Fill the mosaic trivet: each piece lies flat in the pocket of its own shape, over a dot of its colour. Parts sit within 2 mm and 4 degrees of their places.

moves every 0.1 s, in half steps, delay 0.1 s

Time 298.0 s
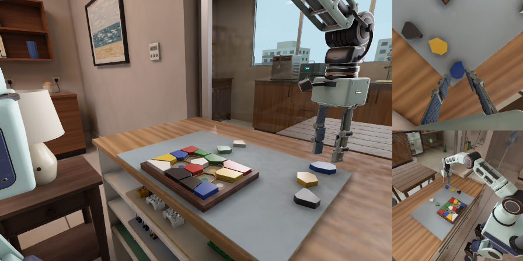C517 R585552368500600500473500596053e510447338

hold
hold
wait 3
R501510499
R501520499
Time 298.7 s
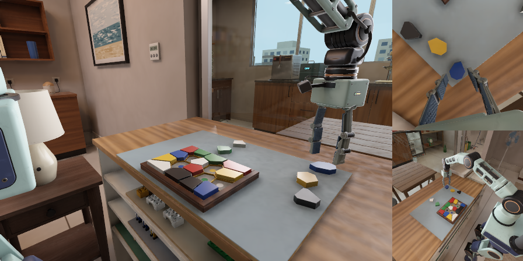C517 R585553369500600500473500596059e510447338

R500526500
R500522500
R500514500
R500508500500502500479
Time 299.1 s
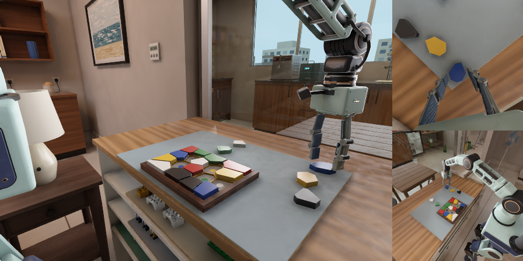C517 R585558368500600500473500596059e511451338

hold
R499500501
hold
hold
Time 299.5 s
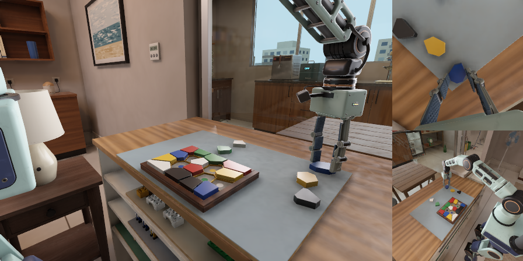C517 R585559369500600500474500597049e511451338

hold
hold
hold
R500492500
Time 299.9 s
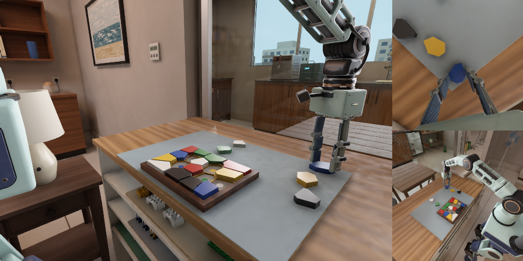C517 R585559369500600500474500596048e511451338

R500482500
R500472500
R497468500500498500500
R482470501500492500500
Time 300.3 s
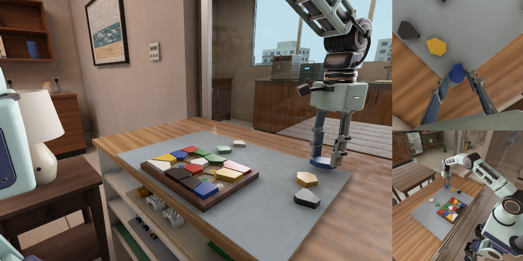C517 R585554369500600500474500596048e511449338

R460472502500484500500
R433480502497472500500
R412488500497464500500
R400494501499460501500
